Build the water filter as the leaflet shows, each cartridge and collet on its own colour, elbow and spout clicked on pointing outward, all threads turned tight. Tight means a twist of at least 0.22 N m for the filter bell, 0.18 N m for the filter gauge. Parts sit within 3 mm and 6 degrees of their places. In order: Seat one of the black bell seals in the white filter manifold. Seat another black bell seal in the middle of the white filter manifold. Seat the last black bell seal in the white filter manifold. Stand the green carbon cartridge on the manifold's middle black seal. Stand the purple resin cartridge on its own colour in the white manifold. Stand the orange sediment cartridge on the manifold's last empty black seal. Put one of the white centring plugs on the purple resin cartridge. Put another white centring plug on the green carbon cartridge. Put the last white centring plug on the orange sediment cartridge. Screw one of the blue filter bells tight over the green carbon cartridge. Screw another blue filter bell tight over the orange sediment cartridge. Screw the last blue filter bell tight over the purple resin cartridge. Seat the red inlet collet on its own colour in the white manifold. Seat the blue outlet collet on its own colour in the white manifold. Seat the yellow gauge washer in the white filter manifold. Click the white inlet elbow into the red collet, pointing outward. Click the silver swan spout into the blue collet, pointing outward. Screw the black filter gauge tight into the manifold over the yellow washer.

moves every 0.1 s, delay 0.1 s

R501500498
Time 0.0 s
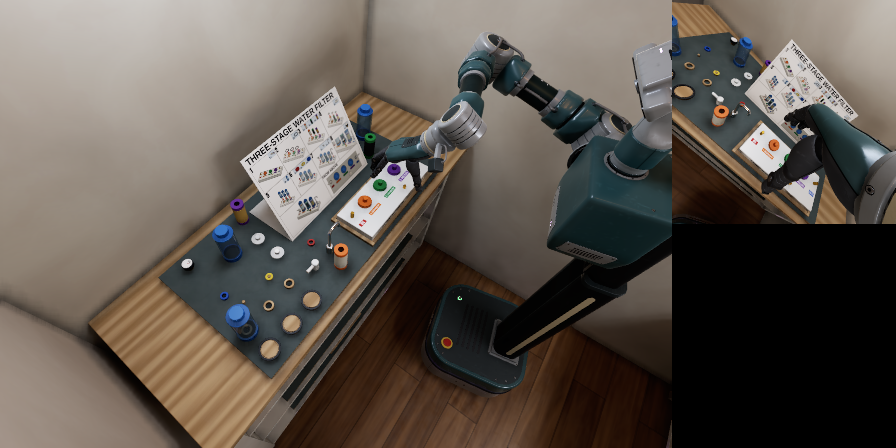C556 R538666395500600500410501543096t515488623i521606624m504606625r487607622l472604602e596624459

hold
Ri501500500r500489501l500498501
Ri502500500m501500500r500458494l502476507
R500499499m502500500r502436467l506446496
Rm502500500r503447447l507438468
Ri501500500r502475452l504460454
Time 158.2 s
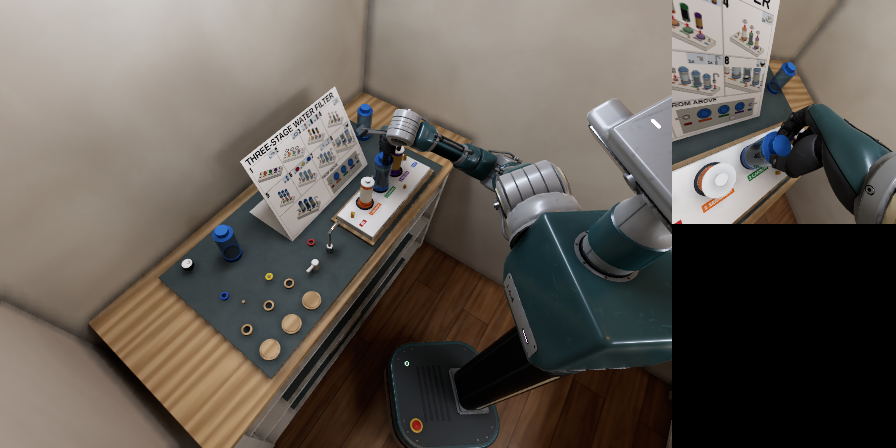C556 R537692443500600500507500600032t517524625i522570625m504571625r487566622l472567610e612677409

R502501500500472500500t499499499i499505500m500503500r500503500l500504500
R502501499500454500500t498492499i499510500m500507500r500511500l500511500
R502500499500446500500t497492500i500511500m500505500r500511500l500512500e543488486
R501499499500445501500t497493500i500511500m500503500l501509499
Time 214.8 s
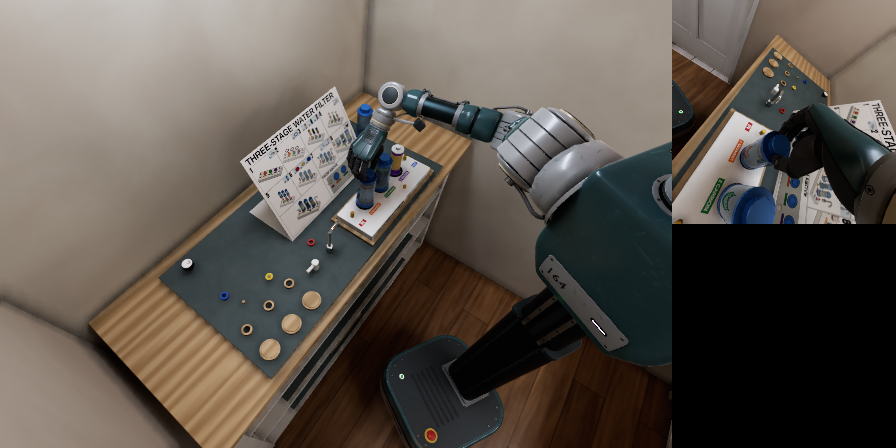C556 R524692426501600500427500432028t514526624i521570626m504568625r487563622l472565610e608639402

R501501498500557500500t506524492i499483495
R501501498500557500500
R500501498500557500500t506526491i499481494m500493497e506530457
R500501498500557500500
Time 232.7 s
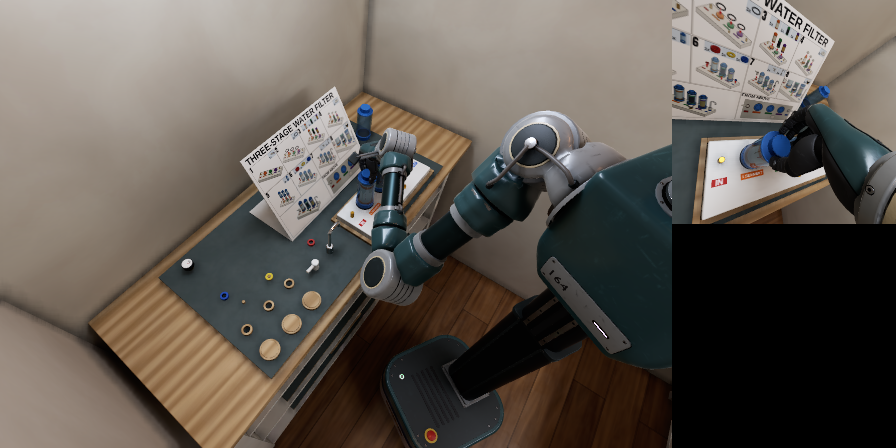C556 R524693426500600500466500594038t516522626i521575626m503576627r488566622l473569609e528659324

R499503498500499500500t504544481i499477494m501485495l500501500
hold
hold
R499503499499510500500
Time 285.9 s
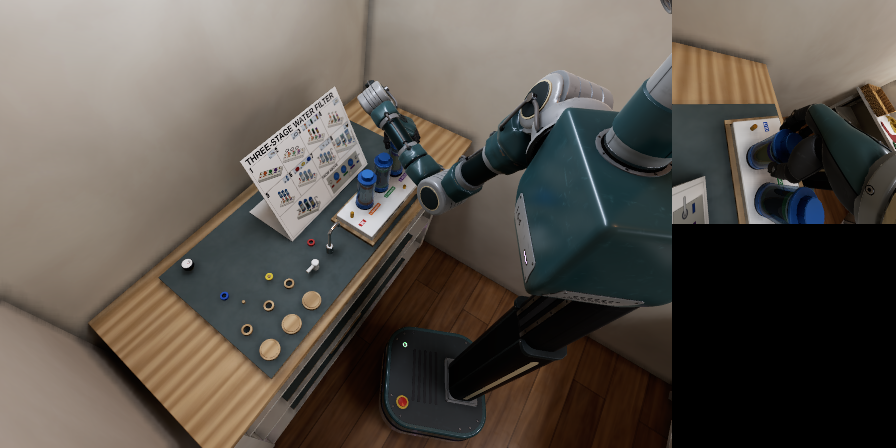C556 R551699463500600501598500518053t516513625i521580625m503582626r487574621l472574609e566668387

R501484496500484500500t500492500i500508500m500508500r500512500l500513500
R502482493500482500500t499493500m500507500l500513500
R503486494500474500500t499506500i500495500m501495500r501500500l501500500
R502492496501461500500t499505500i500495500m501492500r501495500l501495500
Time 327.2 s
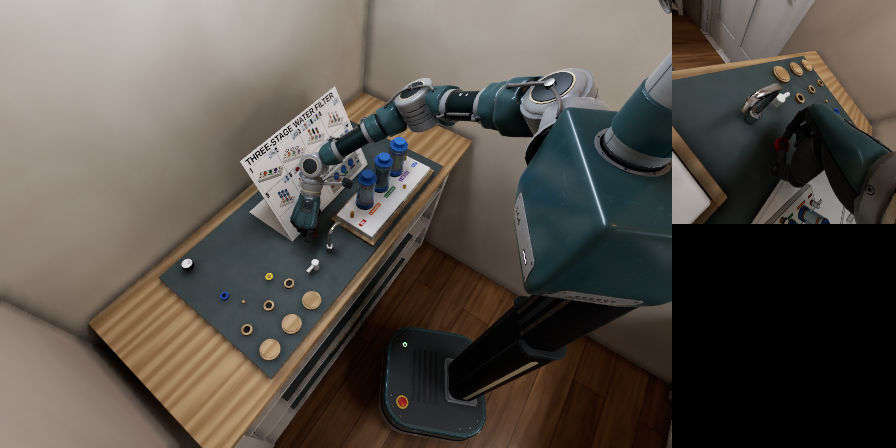C556 R483727397500600500478500402010t518528607i518561608m506545563r490542556l478541552e551633425

R519483533500464500500e486492497
R519486533500463500500
R520487530500462500500
R523486525501462499500
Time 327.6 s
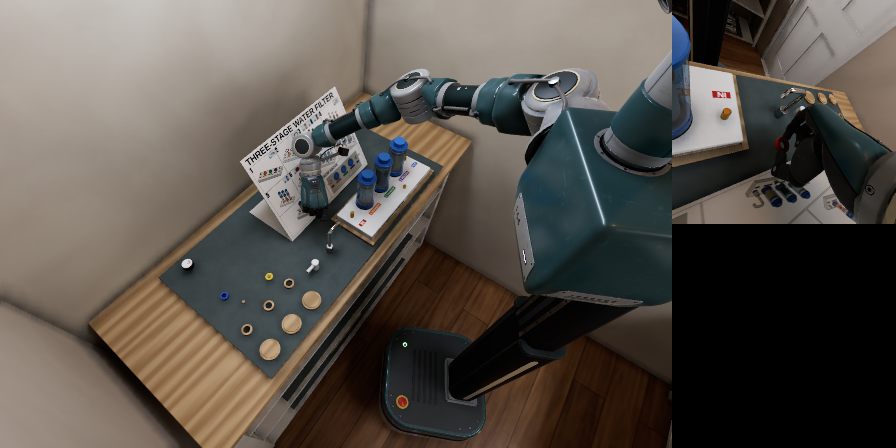C556 R490720410499600499527500404010t518528607i518561608m506545563r490542556l478541551e548628426

R531487512501463499500
R538488499501465500500
R540493489501471500500e515488516
R534498485501478500500
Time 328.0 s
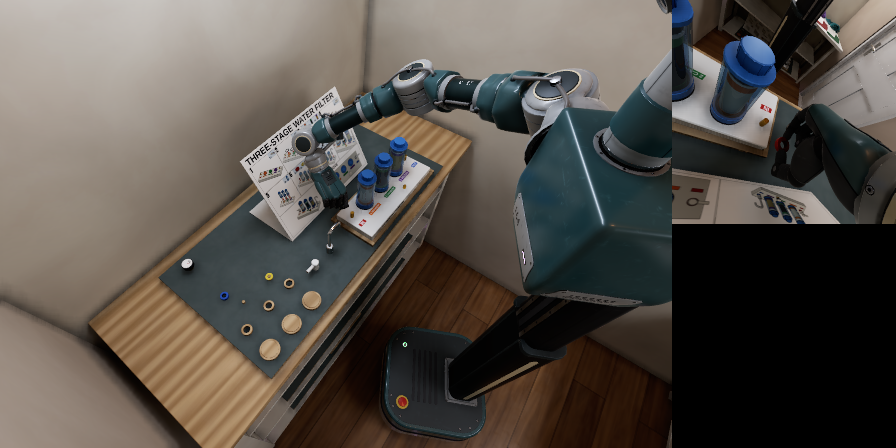C556 R504715413499600500572500431010t518528607i518561608m506545563r490542556l478541551e551623431

R521505488500487499500
R509510493
R502508498
hold
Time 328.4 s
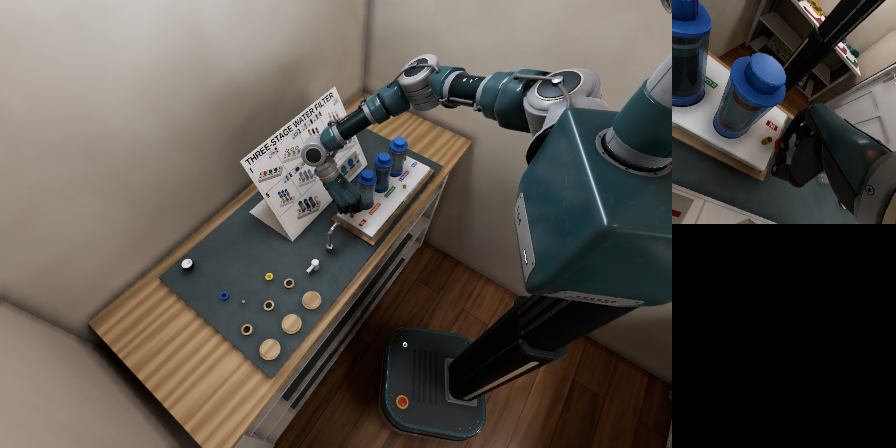C556 R509718411500600500580500440010t518528607i518561608m506545563r490542556l478541551e552623431

R501500499
hold
hold
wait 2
R504503499
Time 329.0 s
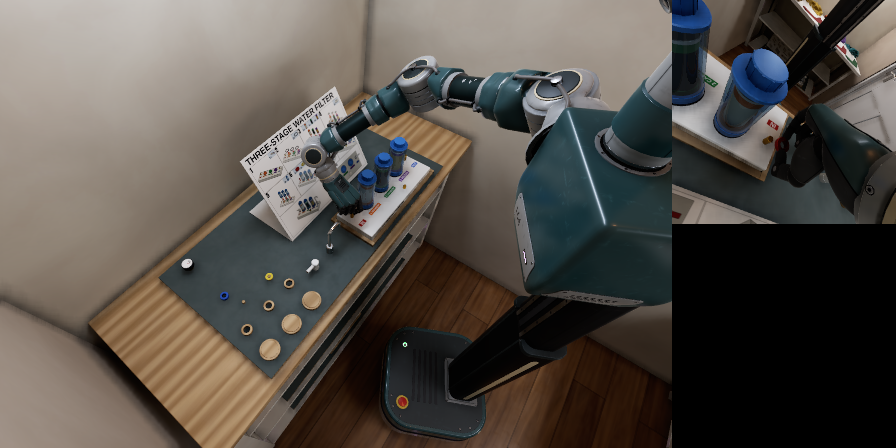C556 R509718411500600499580500440010t518528607i518561608m506545563r490542556l478541551e552624431

R508506499
R511510500
R511511500
R508512500
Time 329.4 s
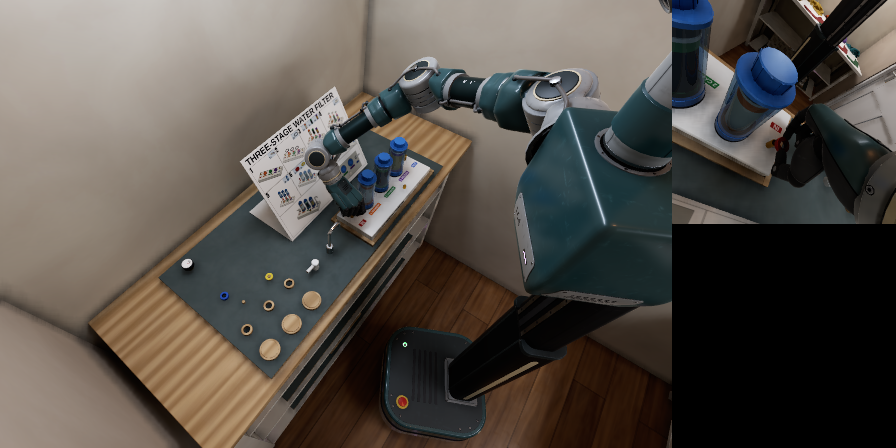C556 R512721411500600499580500440010t518528607i518561608m506545563r490542556l478541551e553625431

R504512499
R501512499t498502498r500501500
R500511498
R501510499
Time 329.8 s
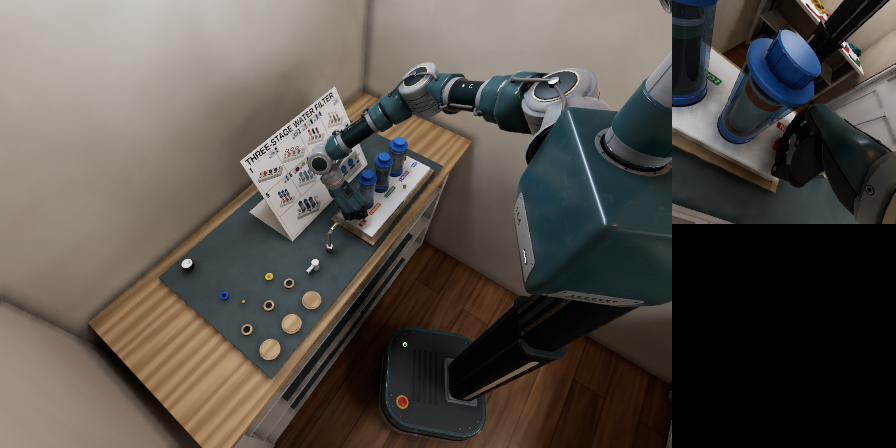C556 R514726411500600499580500440010t517528607i518561608m506545563r490543556l478541551e553627430

R501509499
hold
hold
R500499499
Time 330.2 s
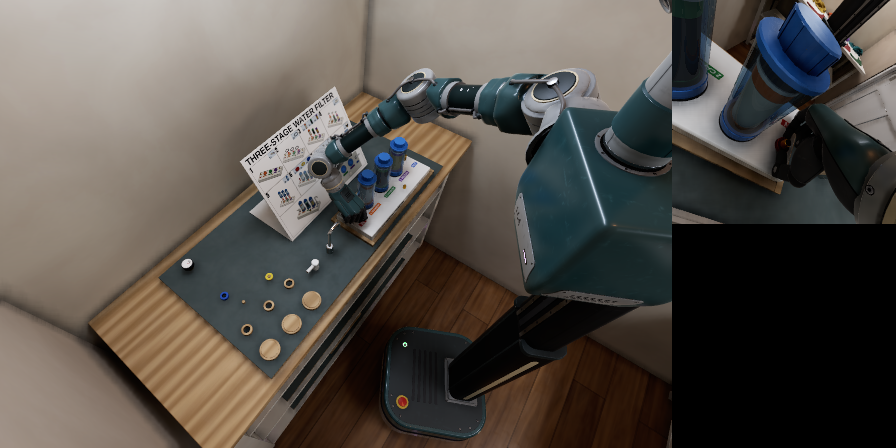C556 R514730411500600499580499440010t517528607i518561608m506545563r490543556l478541551e552630428

hold
hold
Rt499502499i501494497
R500499499500501500500t500501499i501498499
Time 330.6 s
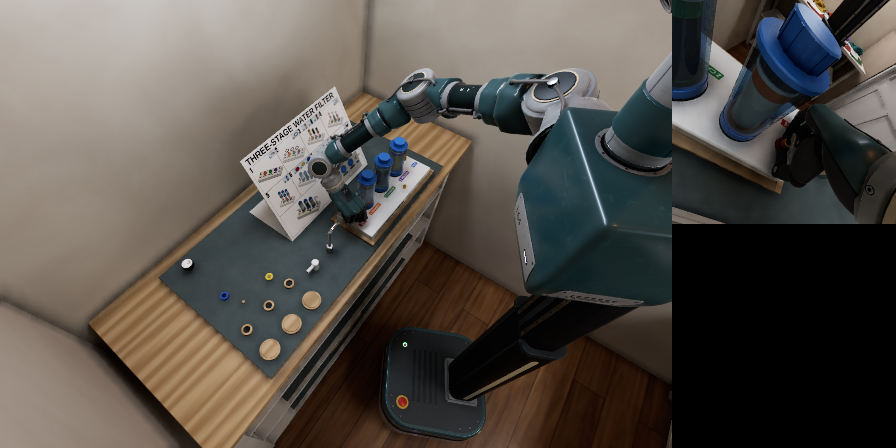C556 R514730411500600499580500440010t517528607i518561608m506545563r490543556l478541551e552630428

Rt500499500i500501500
Rt500498500i500501500
Rt499497500i499502500
Rt499497500
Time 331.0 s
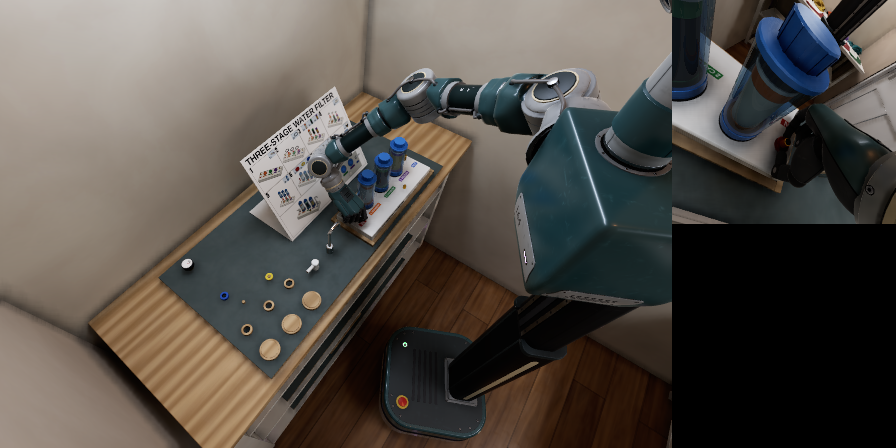C556 R513729411500600499579500439012t517526607i518562609m506545563r490543556l478541551e552630428

Rt499496500i499504500
Rt500499500i500504499m500500501
R502499499t501501500i500505499m500499505r500500503l500499501
Ri500503499m500500506r500499504l501498505
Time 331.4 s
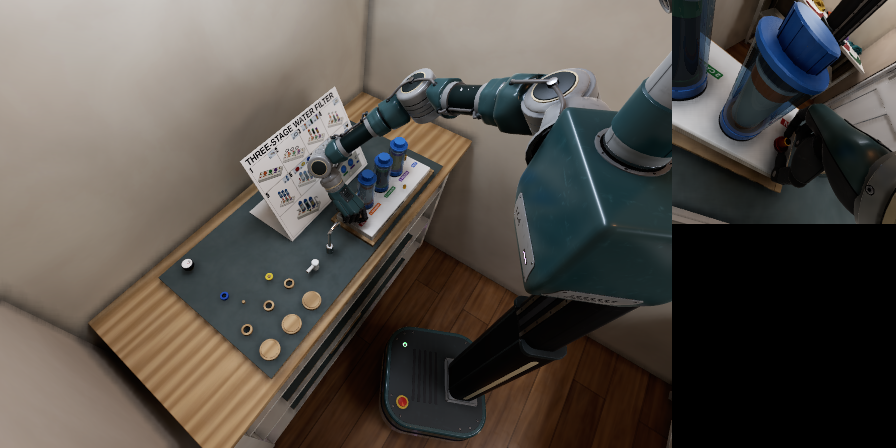C556 R513730411500600499579499439017t516523607i517566608m506545563r490543556l478541551e552630428

R502499499m500500506r500498507l500499504
Rm500500506l501499503
Rm500499505r500500503l501498503
Rr500500502l501499503
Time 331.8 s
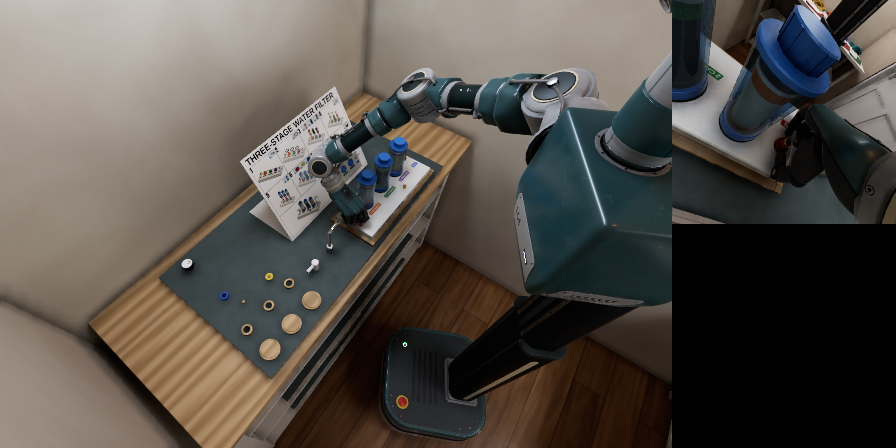C556 R514729411500600499579499439017t517525607i517569608m506544571r490541563l478540555e552629428

Rr500500502
R501495499t500498500i500502500m500500501
R501488499l500500502
R501475499501501501500r500499501e505484512
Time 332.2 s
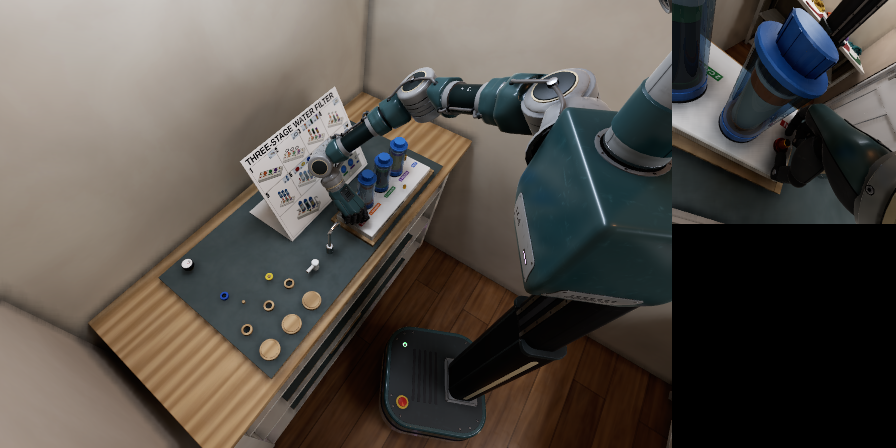C556 R514728411500600499579499439018t517524607i517570608m506543574r490541565l479539558e553629428

R501462499e508477517
R502452499500500500500e510474518
R502448499e512476516
R501446499e513475515
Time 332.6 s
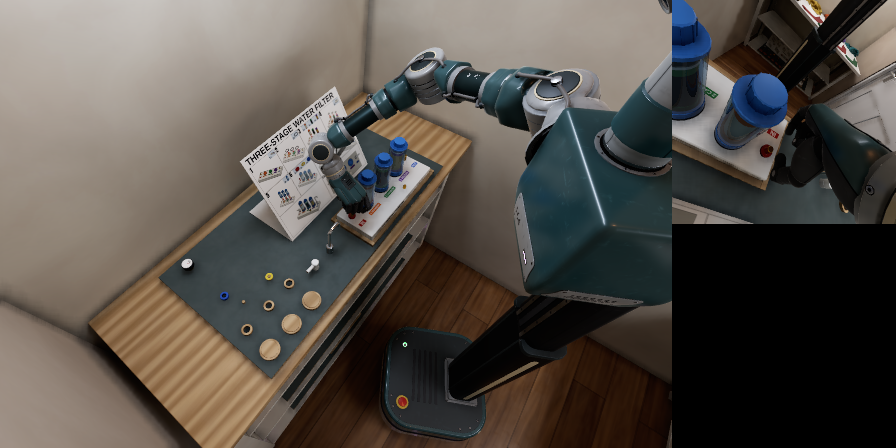C556 R514713411500600500579500439019t517523607i517571608m506544574r490540566l478539560e556621435

R501446499e511477513
R501449499e511478511
R501455499
R501465499
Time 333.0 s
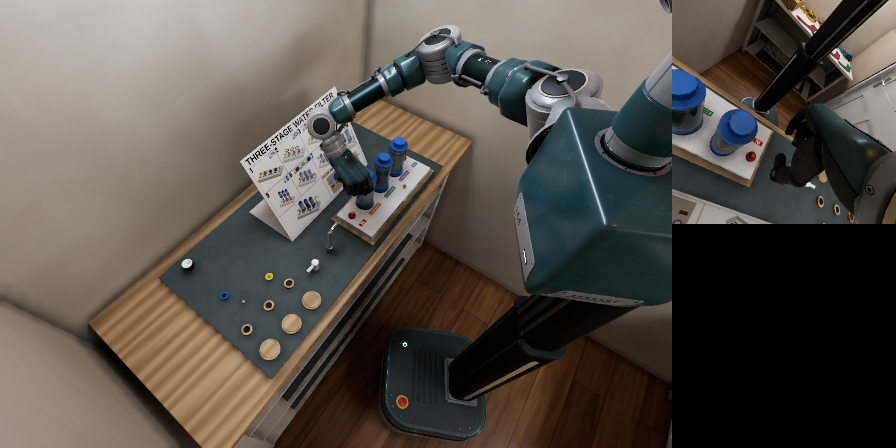C556 R514693411499600500579500439019t517523607i517571608m506544574r490540566l478539560e561611440

R501475499
R501486499
R501494499
hold
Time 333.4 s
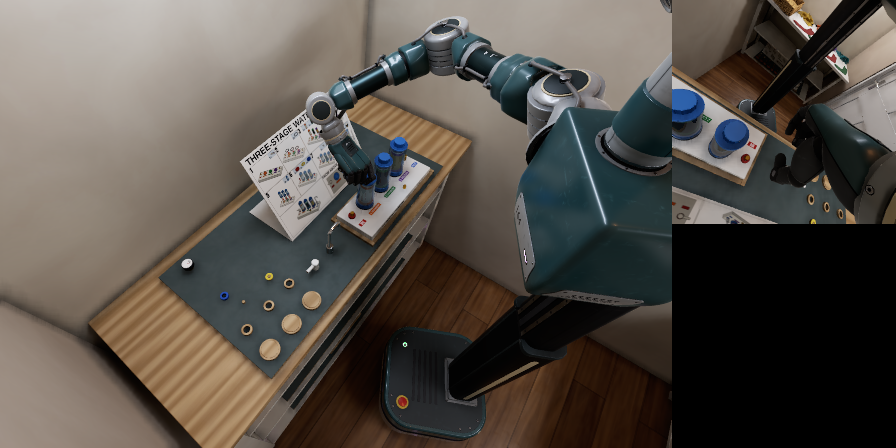C556 R514684411500600499579500439019t517523607i517571608m506544574r490540566l478539560e564607442

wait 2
R501501498
R501506498e499506500
R501513499e499514500
R501520499e500521500
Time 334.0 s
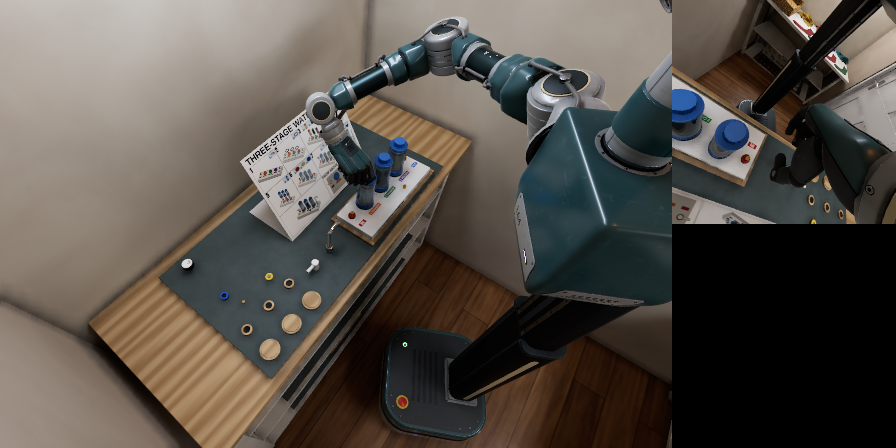C556 R514685411500600499579500439019t517523607i517571608m506544574r490540566l478539560e564608442

R501526499e499524499
R501527498e499524499
R501524498e499523499
R500519499e500521500
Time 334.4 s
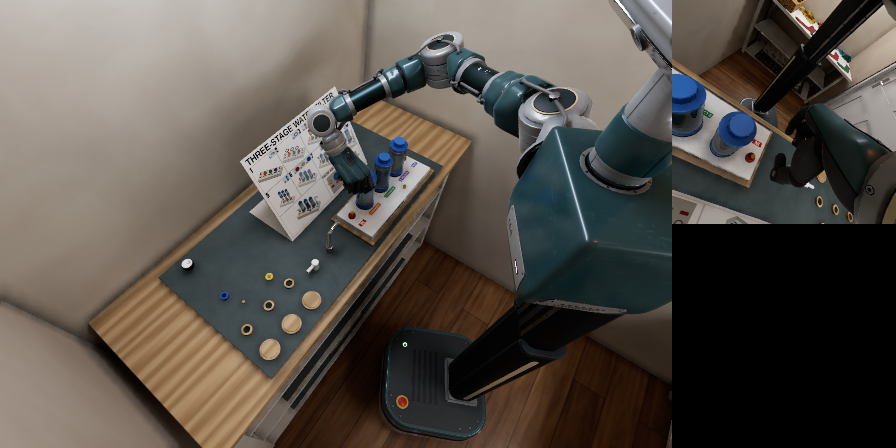C556 R514695411500600499579500439019t517523607i517571608m506544574r490540566l478539560e563616442

R501519499e500521500
R501520499e500521500
R501521499e500521500
R501521499e500522500
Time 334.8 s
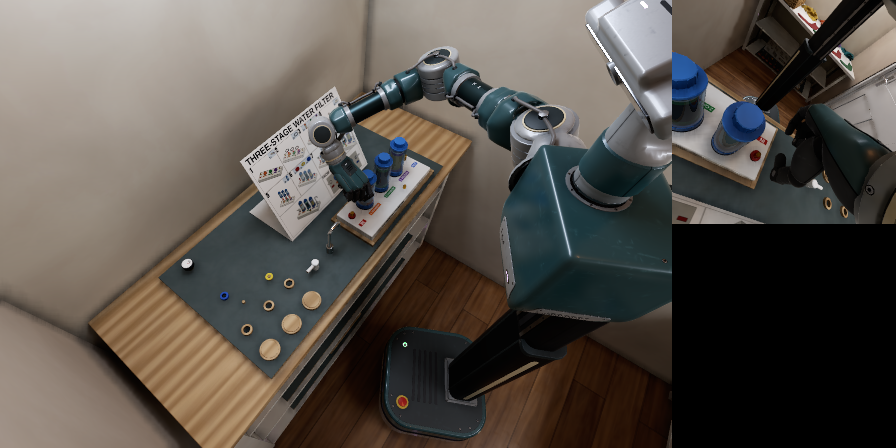C556 R514703411500600499579500439019t517523607i517571608m506544574r490540566l478539560e564625442

R501521498e500523500
R501521498e500523500
R501520499e500522500
R500515499e501520501
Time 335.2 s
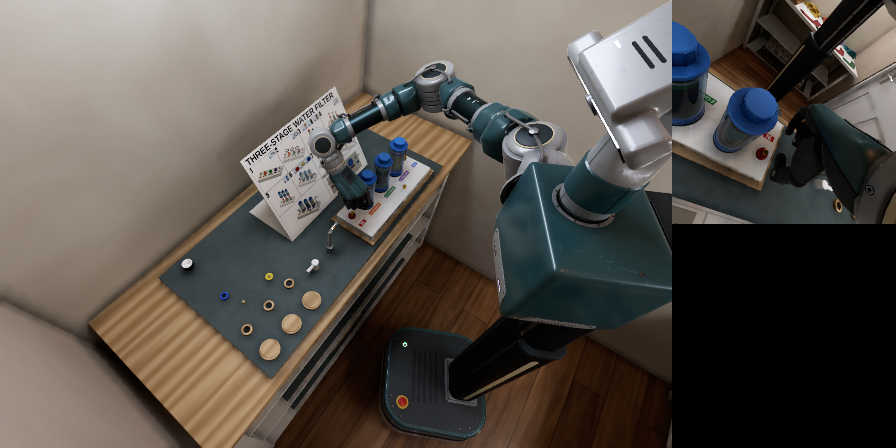C556 R514712411500600499579500439019t517523607i517571608m506544574r490540566l478539560e564634442

R501508499e501513501
hold
R501500499
hold
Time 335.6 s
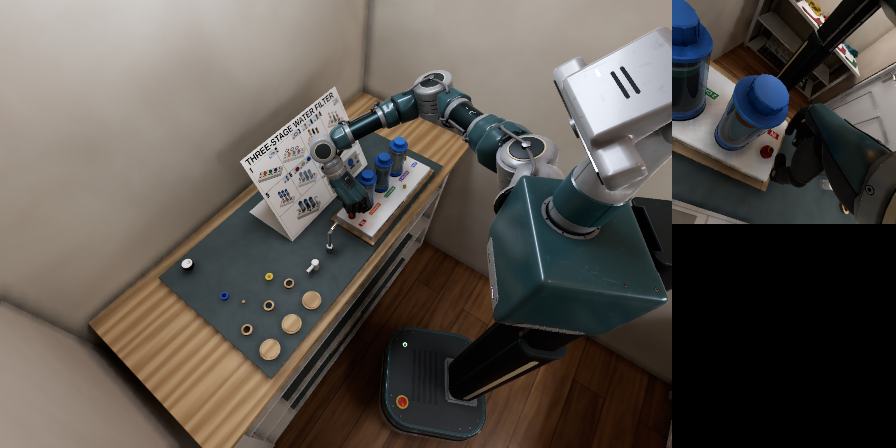C556 R514716411500600499579500439019t517523607i517571608m506544574r490540566l478539560e564639442

hold
hold
R497493498501502500500
R489488497500506500500
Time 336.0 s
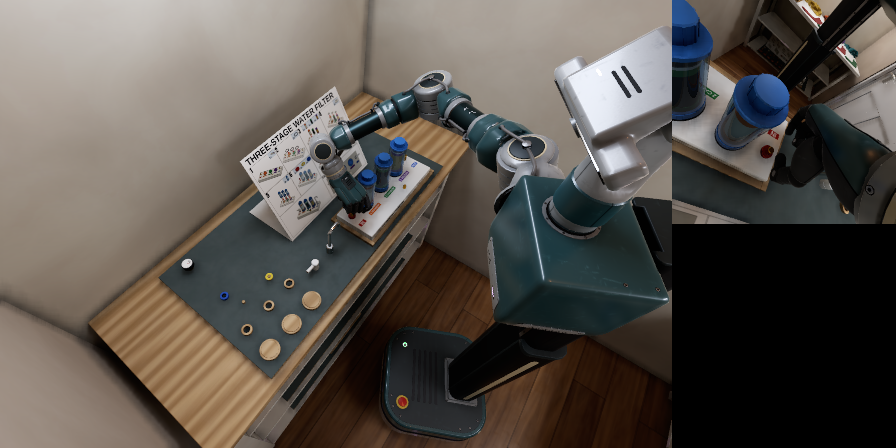C556 R514716411500600500579500439019t517523607i517571608m506544574r490540566l478539560e564639442

R472490495500515500500
R456498494500524500500
R445503490500530500500
R442504487500533500500
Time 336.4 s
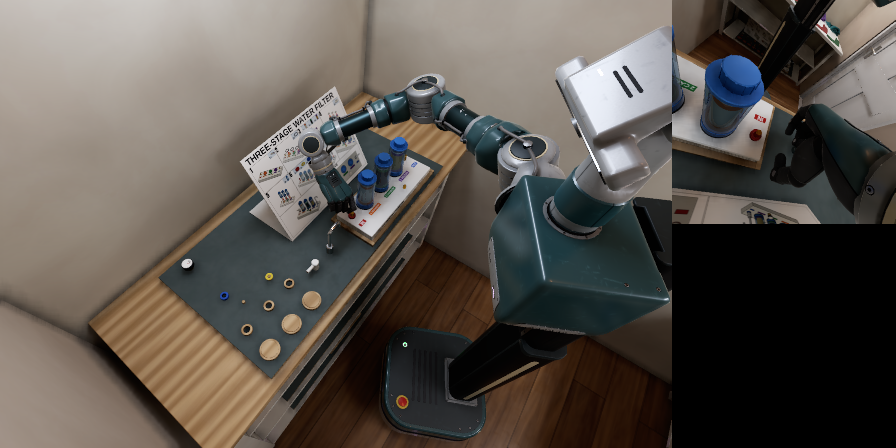C556 R501713410500600500562500422019t517523607i517571608m506544574r490540566l478539560e559640440

R443504481500534501500e472508483
R446504475500535501500e476505484
R450504467501536501500
R454504462500537501500
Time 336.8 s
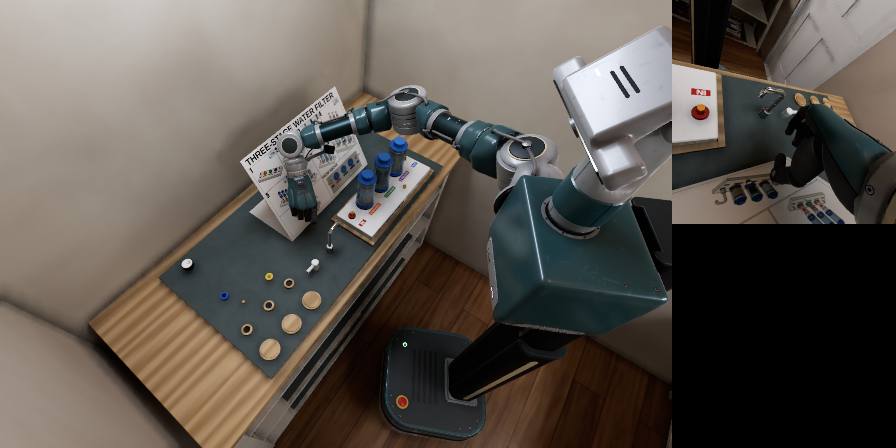C556 R478716402501600500520500402019t517523607i517571608m506544574r490540566l478539560e547643433

R456505458500537501500
R457505456500537501500
R458505455500536501500
R458504455500536501500e477498482
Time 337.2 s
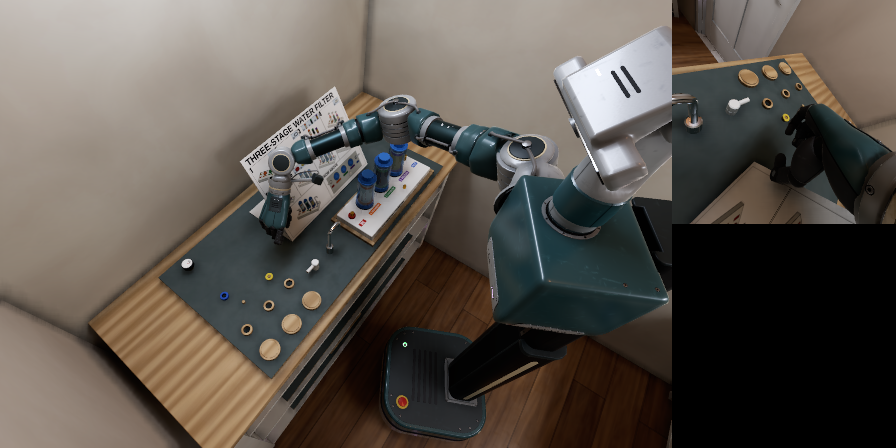C556 R461718386501600500470501405019t517523607i517571608m506544574r490540566l478539560e541646428

R458504455500536501500
R458504455501536501500
R459505455501536501500
R459504456500535501500
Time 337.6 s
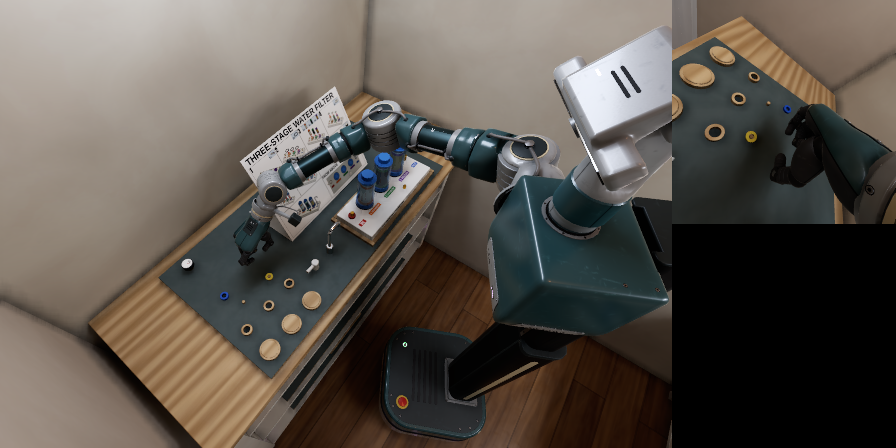C556 R444720369501600501429501430019t517523607i517571608m506544574r490540566l478539560e531645419

R459505456500535501500e468500453
R460507457500535501500e470508445
R467517463500530501500e476516443
R475528472501522502500e484520445
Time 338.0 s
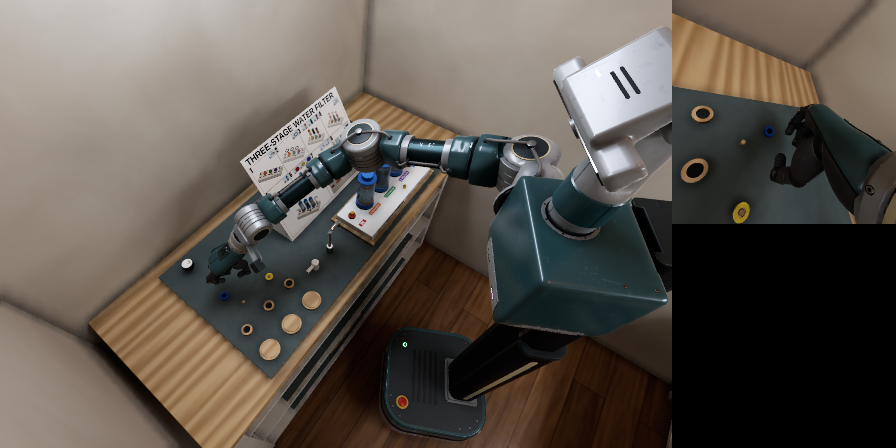C556 R427723352501600500404501470019t517523607i517571608m506544574r490540566l478539560e518644401

R487530485501513501500
R496523493
R500512499
hold
